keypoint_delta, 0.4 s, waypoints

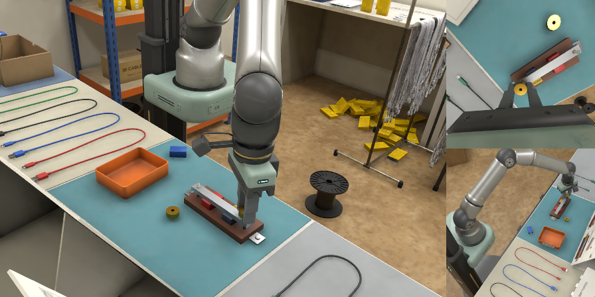R 68 478 571, 0 100 1, -27 -1 96, 26. Base. Camera 1337, 3 52 85, 100 -5 0

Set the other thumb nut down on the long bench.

R500496501519500522480501474 B500500500
